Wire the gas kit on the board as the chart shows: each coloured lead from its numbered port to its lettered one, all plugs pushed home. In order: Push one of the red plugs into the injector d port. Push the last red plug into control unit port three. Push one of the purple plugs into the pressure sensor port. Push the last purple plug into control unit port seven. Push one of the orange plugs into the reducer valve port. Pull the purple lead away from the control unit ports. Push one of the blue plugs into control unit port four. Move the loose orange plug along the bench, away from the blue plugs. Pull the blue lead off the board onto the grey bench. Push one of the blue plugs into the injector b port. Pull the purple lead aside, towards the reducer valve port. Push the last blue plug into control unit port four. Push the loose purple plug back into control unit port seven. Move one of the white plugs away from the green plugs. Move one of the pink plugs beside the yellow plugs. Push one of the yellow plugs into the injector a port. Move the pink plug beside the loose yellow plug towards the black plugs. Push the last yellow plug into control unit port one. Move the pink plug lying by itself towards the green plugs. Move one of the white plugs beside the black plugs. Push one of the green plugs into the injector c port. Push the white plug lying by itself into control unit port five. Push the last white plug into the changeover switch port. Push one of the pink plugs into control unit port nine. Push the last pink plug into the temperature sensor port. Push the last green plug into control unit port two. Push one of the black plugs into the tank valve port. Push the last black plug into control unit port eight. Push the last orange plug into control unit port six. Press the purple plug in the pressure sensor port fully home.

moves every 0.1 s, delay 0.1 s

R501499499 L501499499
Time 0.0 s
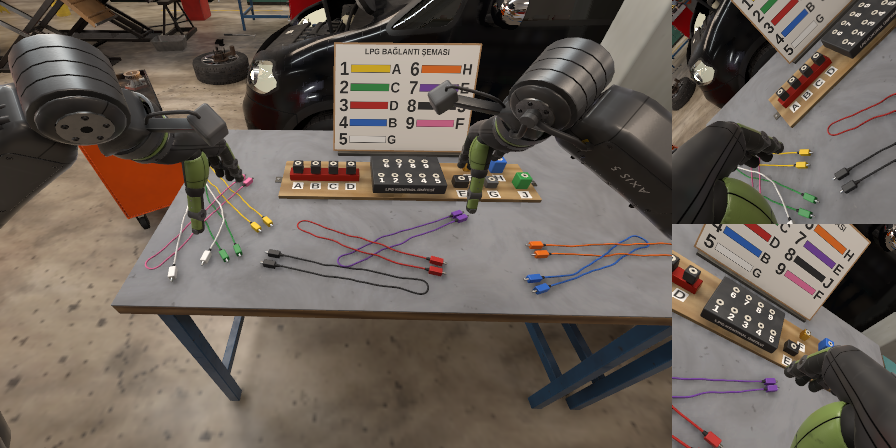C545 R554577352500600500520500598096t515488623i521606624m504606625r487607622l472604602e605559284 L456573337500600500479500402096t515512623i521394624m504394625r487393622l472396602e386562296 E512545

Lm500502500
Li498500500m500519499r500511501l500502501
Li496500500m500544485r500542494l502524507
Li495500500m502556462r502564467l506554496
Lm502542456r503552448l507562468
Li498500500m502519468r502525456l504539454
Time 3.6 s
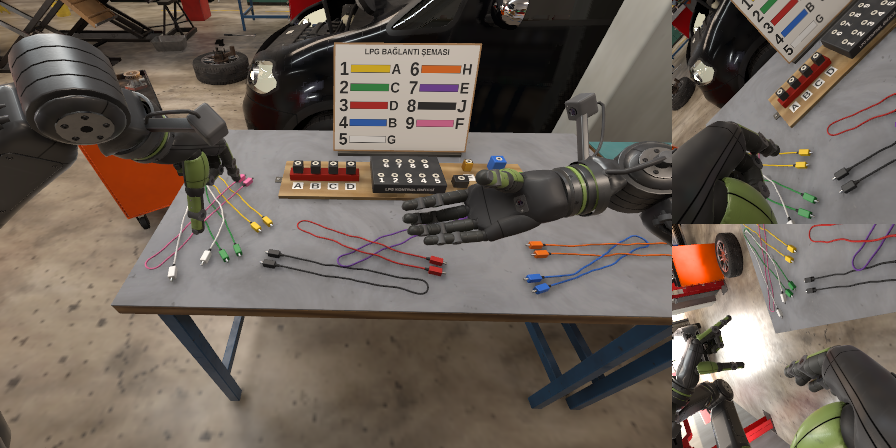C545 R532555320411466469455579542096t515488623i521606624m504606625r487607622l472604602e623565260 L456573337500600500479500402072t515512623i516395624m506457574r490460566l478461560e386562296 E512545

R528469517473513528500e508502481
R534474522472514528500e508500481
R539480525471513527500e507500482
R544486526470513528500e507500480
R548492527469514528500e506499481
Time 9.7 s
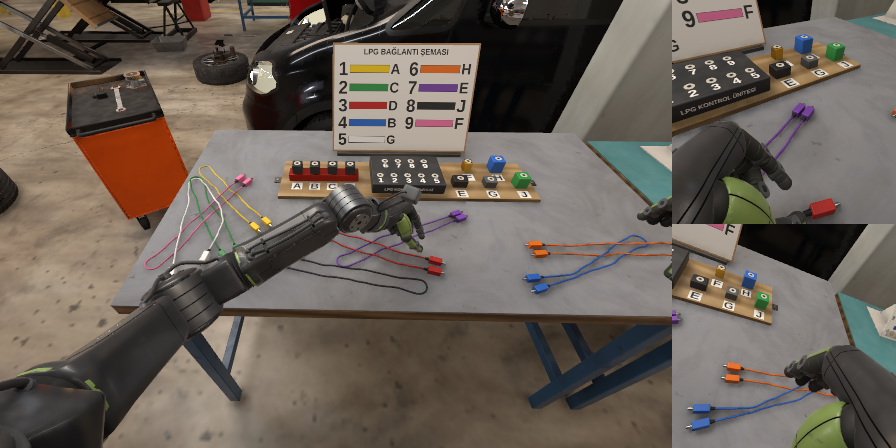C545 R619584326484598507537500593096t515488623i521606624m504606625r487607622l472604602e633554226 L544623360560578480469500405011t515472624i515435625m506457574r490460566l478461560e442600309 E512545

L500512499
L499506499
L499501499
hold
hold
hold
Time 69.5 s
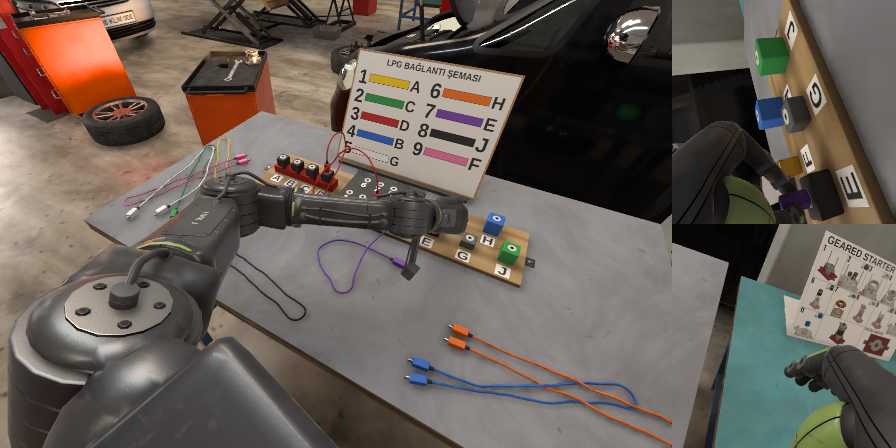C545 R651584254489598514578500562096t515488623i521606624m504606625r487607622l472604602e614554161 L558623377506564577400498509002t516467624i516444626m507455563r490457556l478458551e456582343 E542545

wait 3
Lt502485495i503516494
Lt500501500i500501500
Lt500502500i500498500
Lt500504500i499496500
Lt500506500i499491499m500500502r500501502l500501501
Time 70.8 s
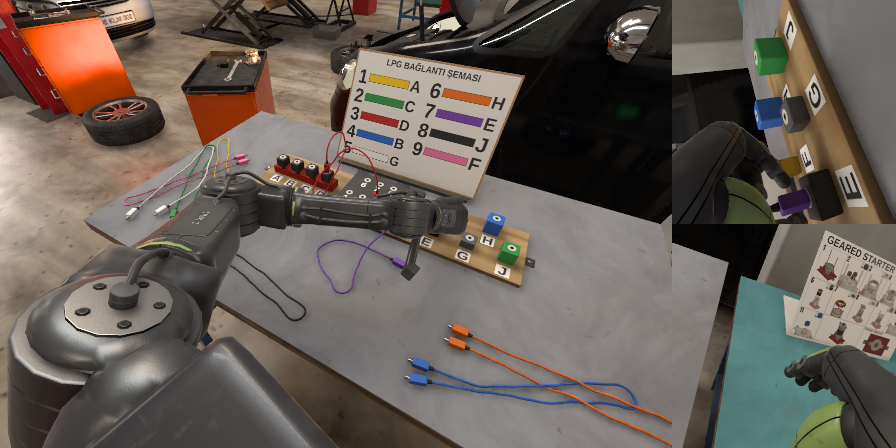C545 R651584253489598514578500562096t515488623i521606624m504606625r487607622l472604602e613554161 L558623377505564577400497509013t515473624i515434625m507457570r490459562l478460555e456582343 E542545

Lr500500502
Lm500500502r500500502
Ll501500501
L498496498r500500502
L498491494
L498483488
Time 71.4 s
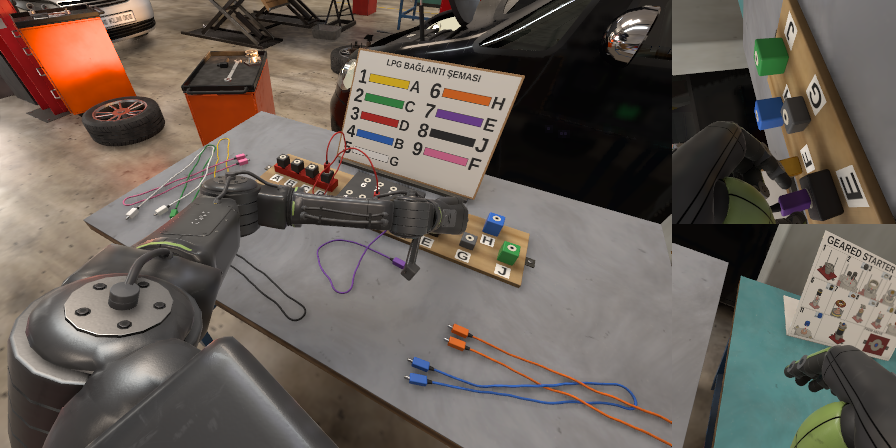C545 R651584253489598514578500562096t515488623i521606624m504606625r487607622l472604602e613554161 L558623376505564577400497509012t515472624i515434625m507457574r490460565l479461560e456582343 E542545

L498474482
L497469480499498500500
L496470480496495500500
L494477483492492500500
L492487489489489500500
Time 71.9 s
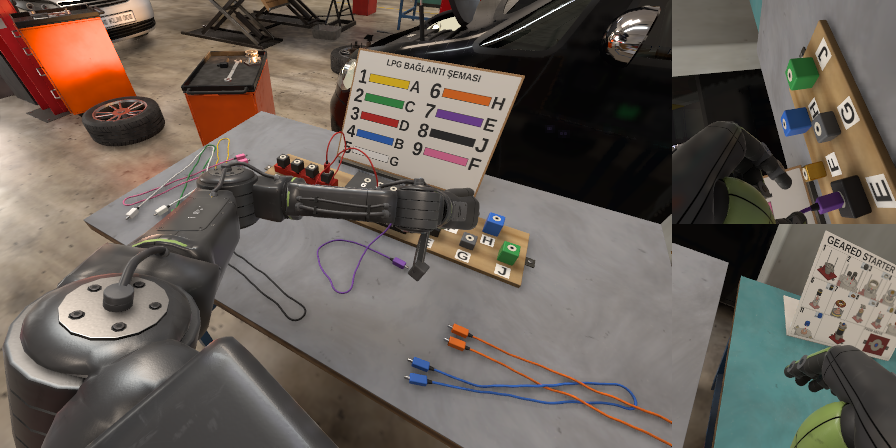C545 R651584253489598514578500562096t515488623i521606624m504606625r487607622l472604602e613554161 L557610367503566575400498506012t515472624i515434625m507457574r490460566l479461560e456578345 E542545

L491494495488487499500
L490499498487487499500
L489501498487487498500e502497501
L489500498487486497500
L488500498488486497500
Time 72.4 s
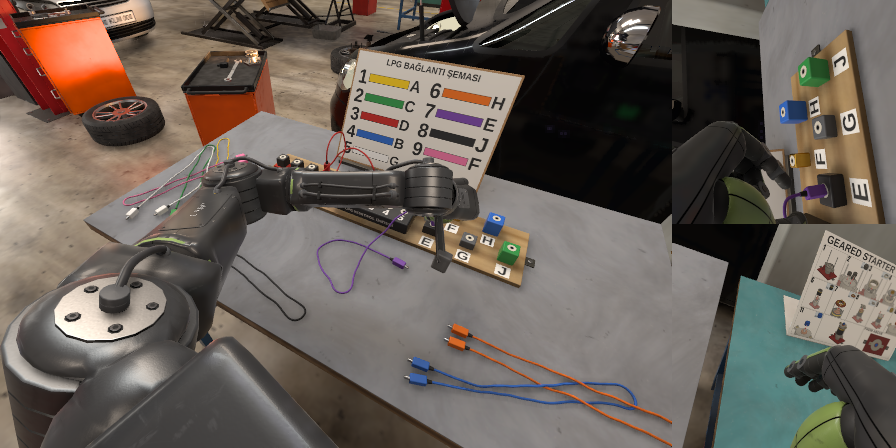C545 R651584253489598514578500562096t515488623i521606624m504606625r487607622l472604602e613554161 L552608363489581558401498484012t515472624i515434625m507457574r490460566l479461560e459577345 E542545

L488501498488487497500
L488501498488487496500
L488501499488486495500
L488501498488486494500
L488501498489487494500
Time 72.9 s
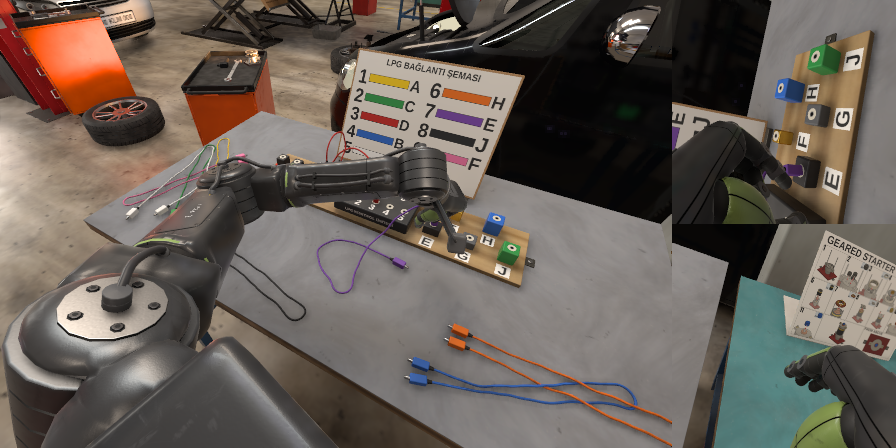C545 R651584253489598514578500562096t515488623i521606624m504606625r487607622l472604602e613554161 L546609361484593534409499459012t515472624i515434625m507457574r490460566l479461560e457578345 E542545

L488501498489487493500
L487501498489487492500
L487501498490487492500
L487501498490486492500
L487501498490486491500
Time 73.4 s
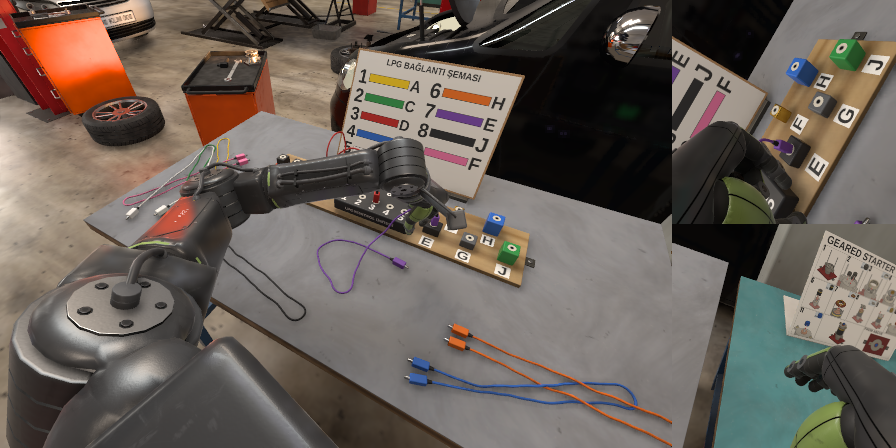C545 R651584253489598514578500562096t515488623i521606624m504606625r487607622l472604602e614554161 L540610359491599510421499438012t515472624i515434625m507457574r490460566l479461560e450580344 E542545

L487502498491487491500
L487502497492487490500
L486502497492487490500
L486502497492487490500
L487502497493487489500
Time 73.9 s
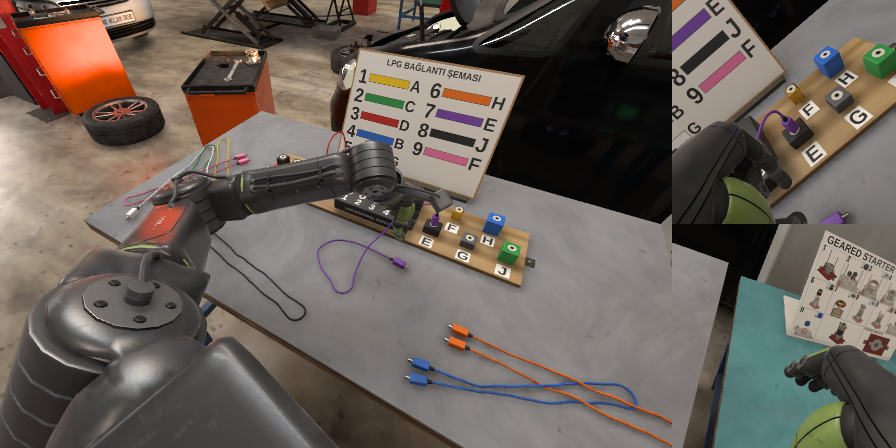C545 R651584253489598514578500562096t515488623i521606624m504606625r487607622l472604602e614554161 L534612357509599493440500420012t515472624i515434625m507457574r490460566l479461560e439581340 E542545

L487502496494486489500
L486502496494486489500
L486502496495487488500
L486503496495487487500
L486503496496487487500e477491489
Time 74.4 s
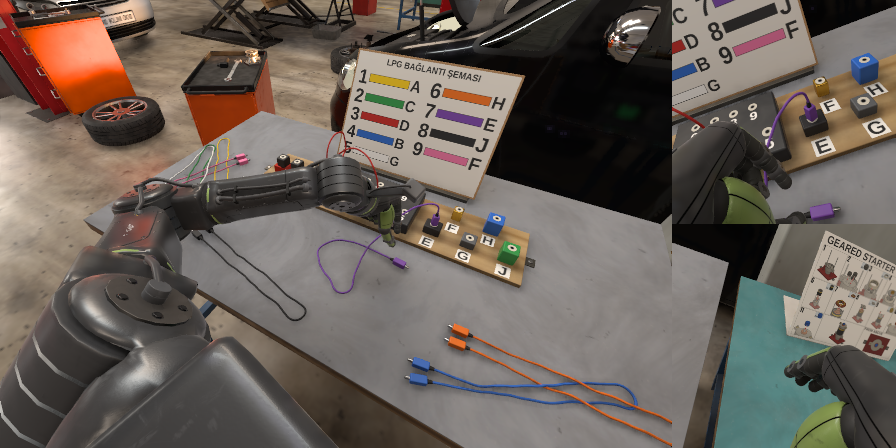C545 R651584254489598514578500562096t515488623i521606624m504606625r487607622l472604602e614554161 L528613355532594487462500408012t515472624i515434625m507457574r490460566l479461560e427581335 E542545

L487502496497487488500e478490490
L489504495497487487500
L491510495497487487500
L495516497498488489500
L499524498499490491500
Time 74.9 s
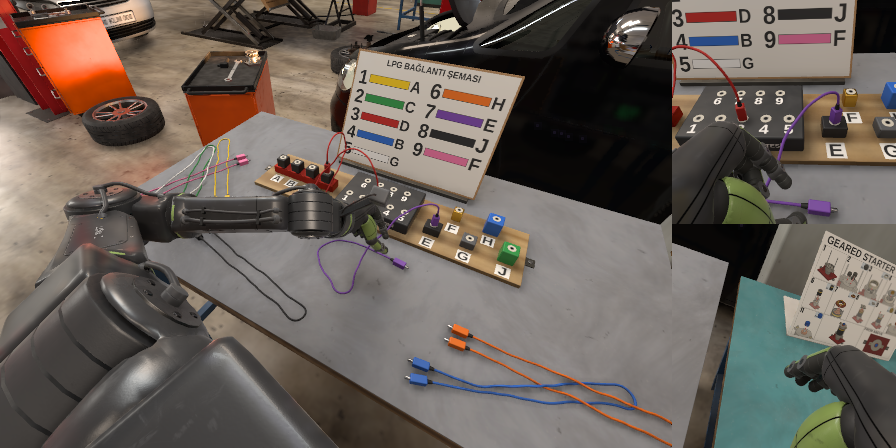C545 R651584254489598514578500562096t515488623i521606624m504606625r487607622l472604602e614554161 L523616354557582492486500401012t515472624i515434625m507457574r490460566l479461560e415578329 E542545

L502525499500494494500
L502520499
L501511499
hold
hold
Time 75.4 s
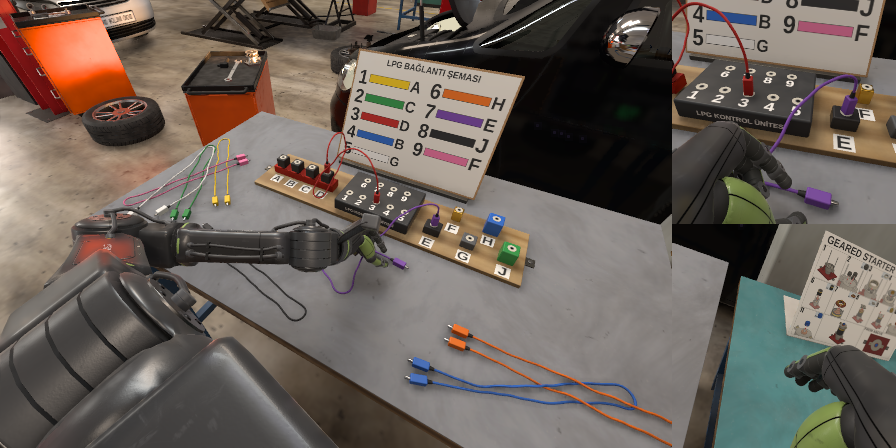C545 R651584254489598514578500562096t515488623i521606624m504606625r487607622l472604602e614554161 L524626353564577497496500400012t515472624i515434625m507457574r490460566l479461560e415586325 E542545

L499499500
hold
L501500502500504500500
L503501505500512500500
L504502507500517500500
L505501508499519500500
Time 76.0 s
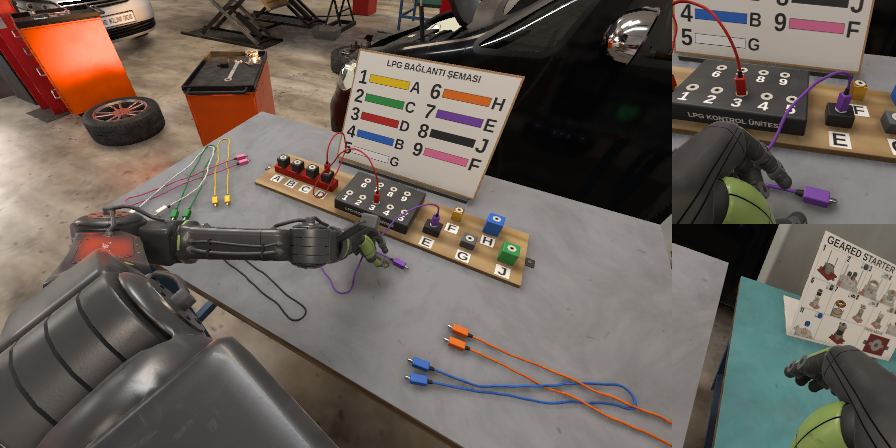C545 R651584254489598514578500562096t515488623i521606624m504606625r487607622l472604602e614554161 L525627354564577492487500401012t515472624i515434625m507457574r490460566l479461560e415584326 E542545

L505501508499519500500
L505501508500519499500
L505501507500519499500
L505500507500518500500
L505501506501514500500
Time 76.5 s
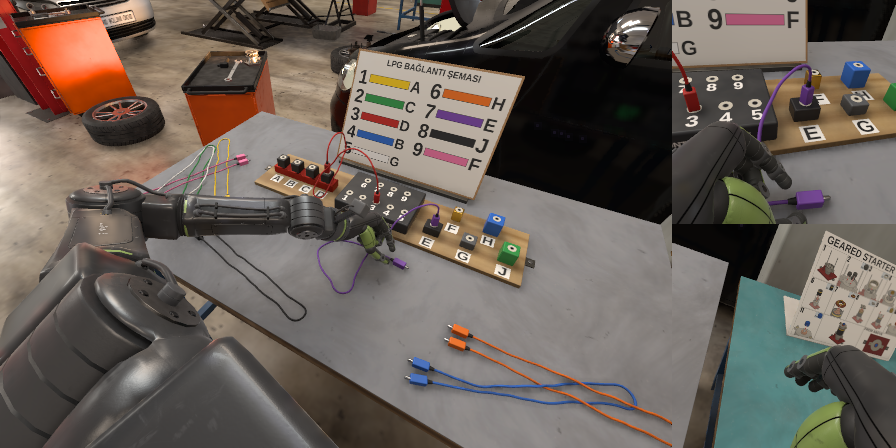C545 R651584254489598514578500562096t515488623i521606624m504606625r487607622l472604602e614554161 L528629357557576469453499412012t515472624i515434625m507457574r490460566l479461560e417576331 E542545

L505503501501508499500
L505506496
L505508494
L505509495
L505508495
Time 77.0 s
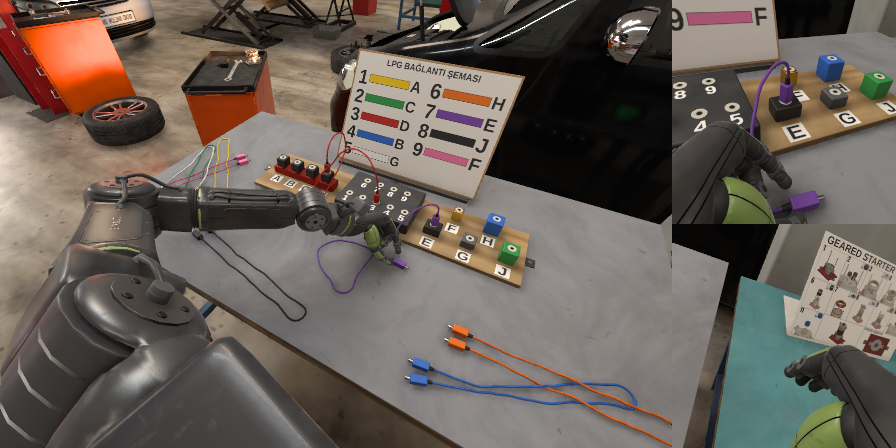C545 R651584254489598514578500562096t515488623i521606624m504606625r487607622l472604602e614554161 L531631357553576463442501419012t515472624i515434625m507457574r490460566l479461560e421577333 E542545

L505506496
L503504497
hold
L500502498
Lt499498501i500503500
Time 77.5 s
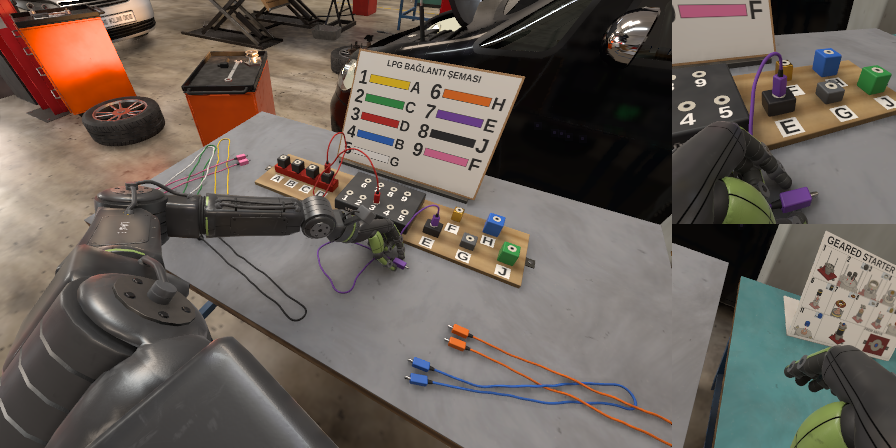C545 R651584254489598514578500562096t515488623i521606624m504606625r487607622l472604602e614554161 L533634356553576463442501419012t516472624i515434625m507457574r490460566l479461560e422580334 E542545

Lt499497500i500504500
Lt499497500i500504500
Lt499495500i500504500
Li500504500
Lt499495500i500505500
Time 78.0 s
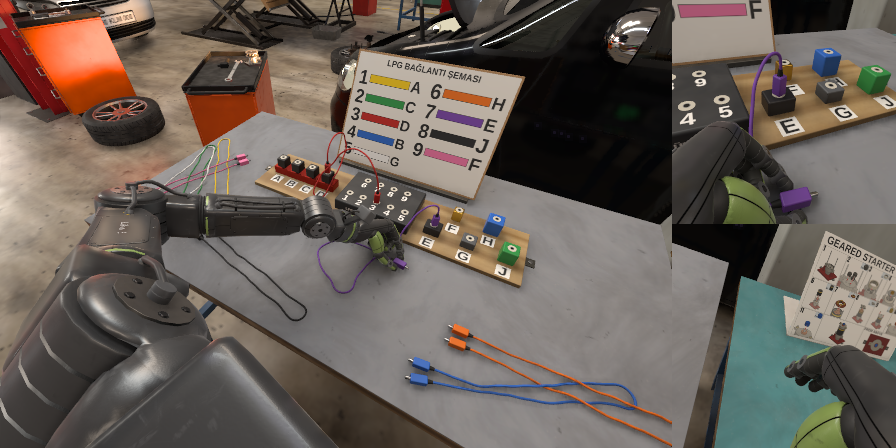C545 R651584254489598514578500562096t515488623i521606624m504606625r487607622l472604602e614554161 L533634356553576463442500419008t516471625i515439625m507457574r490460566l479461560e422579334 E542545

Lt499494499i500505500
L501503499t499493499i500505500
Lt499497499i500501499
Lt500487496i502511496m500500499r500499499l500500499
Lt501475491i504522490m500500497r500500497l500500497
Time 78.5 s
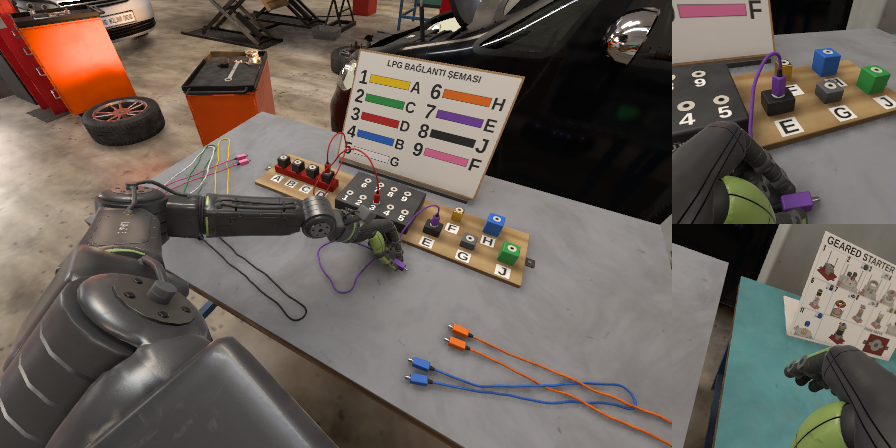C545 R651584254489598514578500562096t515488623i521606624m504606625r487607622l472604602e614554161 L534634356553576463442500419005t516469625i516443626m507457574r490460566l479461560e423579334 E542545

Lt503465485i506531484l501500497
Lm500500497r500500497
Lm500500497r500500497l501499497
Lm500500497r500500497
Lm500500497r500500497
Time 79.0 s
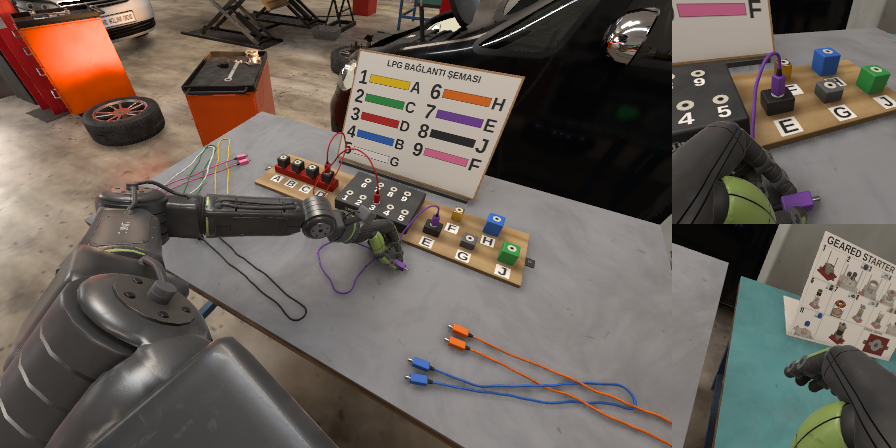C545 R651584254489598514578500562096t515488623i521606624m504606625r487607622l472604602e614554161 L534634356553576463442500419002t516468625i517446625m507457569r490460562l479461556e423580334 E542545

Lm500500497r500500497l500500498
hold
L500496499500500501500m500500497r500499497l500500498
L500488498500501501500
L501483497501504501500t503469487i505528486m500499497l500499498
L500483494502507501500t502477492i504520491r499499499e500488505
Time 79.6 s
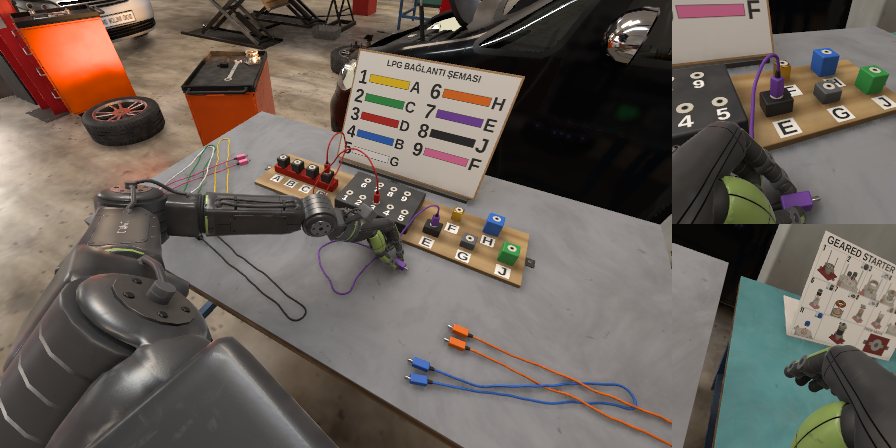C545 R651584254489598514578500562096t515488623i521606624m504606625r487607622l472604602e614554161 L533632355552577462441500419002t516467624i517445625m507456565r491459558l479460553e422579334 E542545

L500487490503510502500t501483495i502514495m500499498r499499499
L501492488503512504500l500499499
L502497486503514504500r500498499
L503499485504516504500i503516494
L502501484505517504500
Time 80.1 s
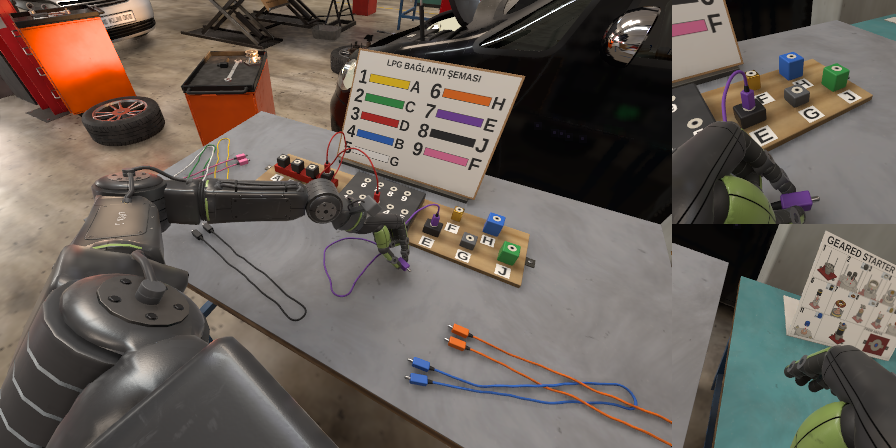C545 R651584254489598514578500562096t515488623i521606624m504606625r487607622l472604602e614554161 L534627350540581457427500432003t515467625i516443626m507455562r490458556l478459551e424575336 E542545

L502501485506517504500
L502502484506517503500
L501501484506516503500
L501501484505516503500
L502501484506517502500
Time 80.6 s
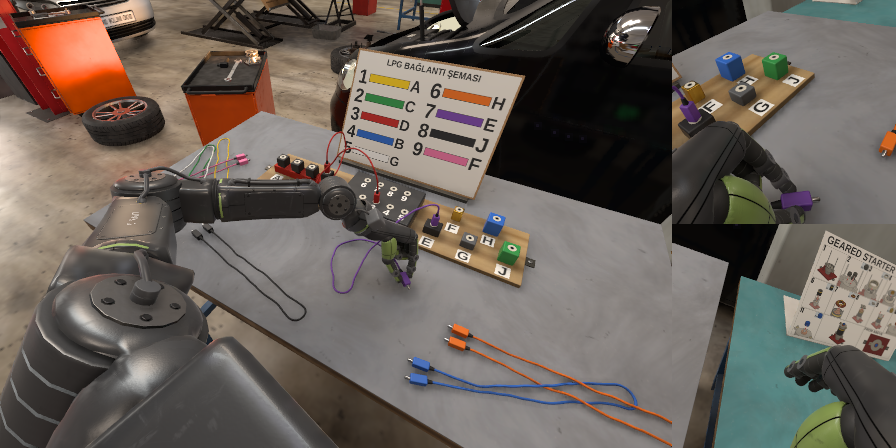C545 R651584254489598514578500562096t515488623i521606624m504606625r487607622l472604602e614554161 L535628342520588457409500458003t515467625i517443626m507455562r490457556l478458551e428577338 E542545

L501501483506516502500
L499501483506515502500
L493501482505513501500
L487500479504511500500
L479499477503508500500
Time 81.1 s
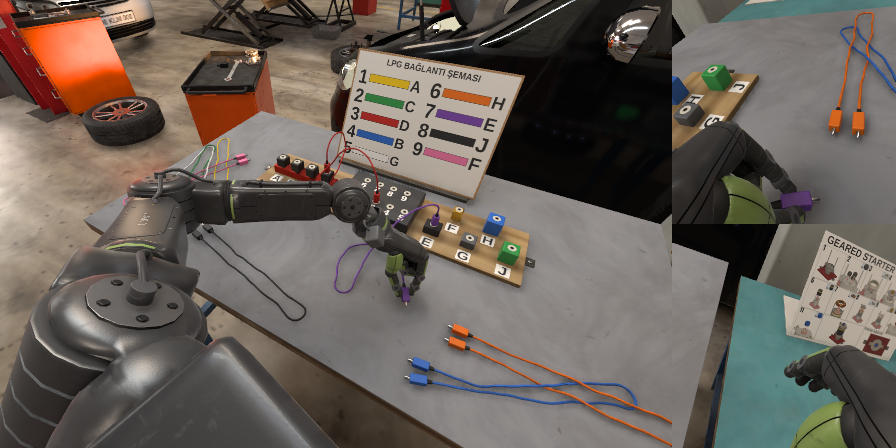C545 R651584253489598514578500562096t515488623i521606624m504606625r487607622l472604602e614554161 L534630333505593463401500486003t515467625i517443626m507455562r490457556l478458551e432578339 E542545

L471498475502505500500
L465497476
L461496479t501482494i502518493
L459495486t502479493i503521492
L459494495t502476491i504524490
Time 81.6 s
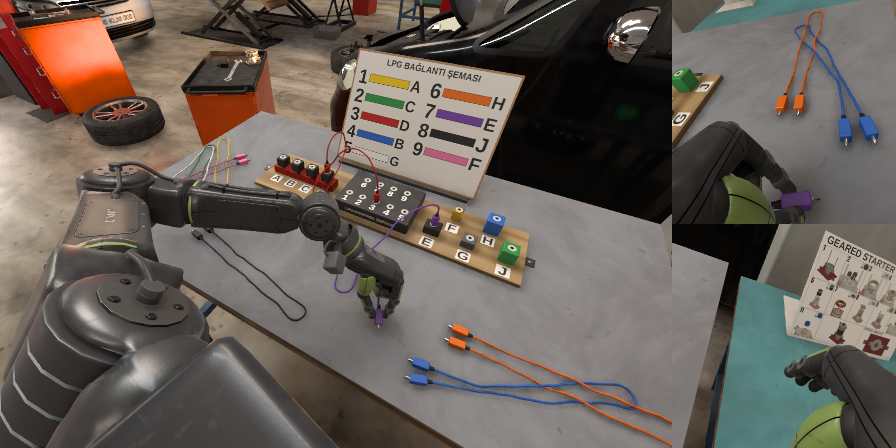C545 R651584253489598514578500562096t515488623i521606624m504606625r487607622l472604602e614554161 L518629321502594466400500494003t515467625i516443626m507455562r490457556l478458551e418570334 E542545

L458492504
L458491510t502479493i503521491
L460490514i502520491
L464491514t504479493
L470493512t508481493i495519490
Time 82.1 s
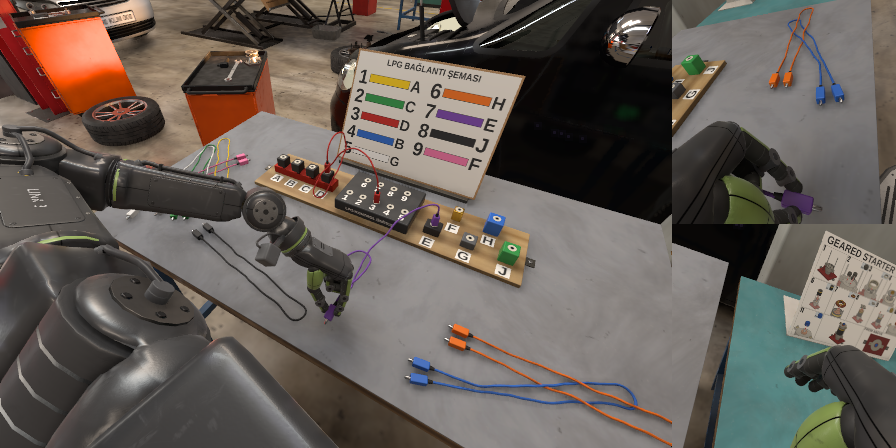C545 R651584254489598514578500562096t515488623i521606624m504606625r487607622l472604602e614554161 L496625323503594466400501494000t511465624i525446626m507455562r490457556l478458551e403550324 E542545

L476495510t511482494i494519491
L486496506t507486496i494514494
L495498502i502517493
Lt500483494i503518493
Lt499483494
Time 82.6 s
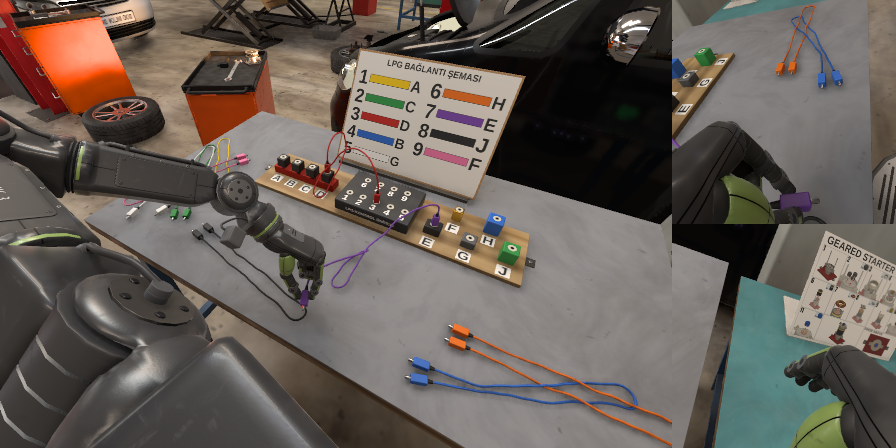C545 R651584254489598514578500562096t515488623i521606624m504606625r487607622l472604602e614554161 L485623328503594466400501494002t513467625i516444626m507455562r490457556l478458551e400542319 E542545

hold
hold
hold
L500500499t503484495
hold
